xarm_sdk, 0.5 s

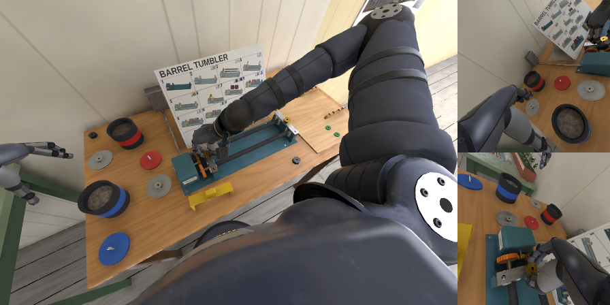R 400 -80 922, 0 0 -100, 63 77 0, 20, tips 15 28 124, 24 62 125, 6 63 126, -10 43 56, -22 42 51. L 430 301 1040, 0 0 -100, -87 50 0, 96, tips 15 12 123, 21 -106 124, 4 -106 125, -13 -107 122, -28 -104 102. Base. Camera 112 -29 1386, 47 -22 -85, -43 -90 0
right.set_servo_cartesian([400.3, -79.6, 922.3, -180.0, -0.2, 140.8])
right.set_gripper_position(177)
right.move_thumb(14.8, 27.8, 124.1)
right.move_index(23.8, 62.5, 125.1)
right.move_middle(5.9, 63.1, 125.7)
right.move_ring(-9.7, 42.7, 55.6)
right.move_little(-22.0, 42.0, 50.8)
left.set_servo_cartesian([429.7, 300.8, 1040.4, -180.0, 0.0, -120.1])
left.set_gripper_position(850)
left.move_thumb(15.1, 12.0, 123.1)
left.move_index(21.1, -105.7, 124.2)
left.move_middle(4.0, -106.2, 125.3)
left.move_ring(-12.5, -106.9, 121.6)
left.move_little(-28.1, -104.4, 102.2)
base.move(0.0, 0.0, 0.0)

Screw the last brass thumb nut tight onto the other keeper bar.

right.set_servo_cartesian([402.9, -80.8, 922.9, -180.0, -0.2, 83.6])
right.set_gripper_position(40)
right.move_thumb(15.2, 44.4, 119.1)
right.move_index(22.3, 54.5, 123.1)
right.move_middle(6.2, 53.2, 121.3)
right.move_ring(-9.9, 42.2, 56.0)
right.move_little(-21.6, 42.0, 50.8)
left.set_servo_cartesian([429.9, 300.9, 1040.4, -180.0, 0.1, -120.1])
